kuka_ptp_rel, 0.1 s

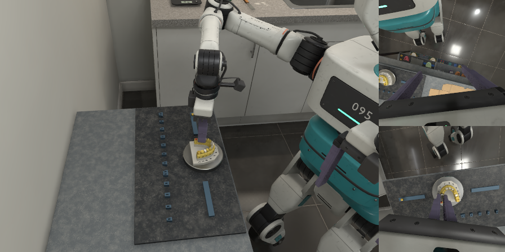R joints 110 64 -103 120 -79 91 -85, 382 -277 939, 0 0 -100, 64 77 0, 9. L joints 121 39 -82 115 124 -103 82, 322 137 1094, 0 0 -100, 0 100 0, 128. Torso joints 316. Camera 746 226 1584, -38 -61 -70, -86 51 3

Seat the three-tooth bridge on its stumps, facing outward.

R: PTP_REL {A1 -0.16, A2 -0.49, A3 -0.12, A4 -0.32, A5 0.00, A6 0.23, A7 -0.38}
R: GRIP(24.0)
